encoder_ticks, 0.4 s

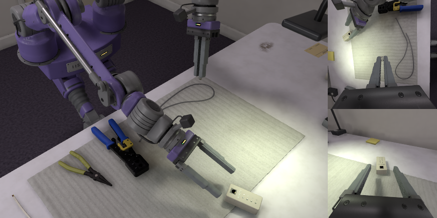R joints 4 55 98 53 21 123, 845 -167 55, 89 23 -40, 24 -97 -1, 67. L joints -12 32 73 12 62 97, 621 -13 173, 25 -28 -93, -97 -2 -25, 7. Torso joints 160. Camera 1064 -558 679, -54 50 -68, 68 73 0
2090,2669,3161,2648,2290,3451,67,1909,2417,2884,2184,2751,3149,7,160

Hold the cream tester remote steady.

2084,2731,3143,2639,2285,3462,58,1909,2416,2884,2184,2751,3150,8,160
